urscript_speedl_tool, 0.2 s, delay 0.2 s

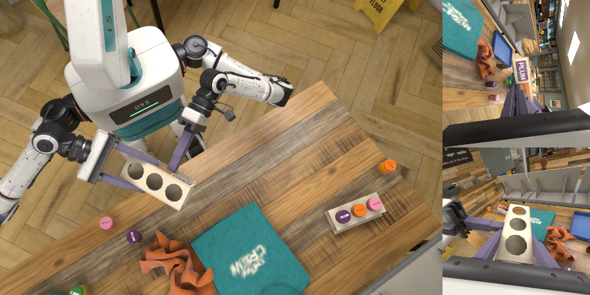R -205 883 208, 82 53 -23, -46 34 -82, 73. L -137 889 234, -44 36 -82, -17 -93 -31, 2. Base. Camera 1220, 0 95 31, 100 0 0

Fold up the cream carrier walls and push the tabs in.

speedl(in_tool([0.022, 0.013, -0.018, -0.01, -0.02, 0.02]), a=5) # right
rq_move(130) # right
speedl(in_tool([0.000, 0.000, 0.000, 0.00, 0.00, 0.00]), a=5) # left
rq_move(254) # left
set_base([0.000, 0.000, 0.00])
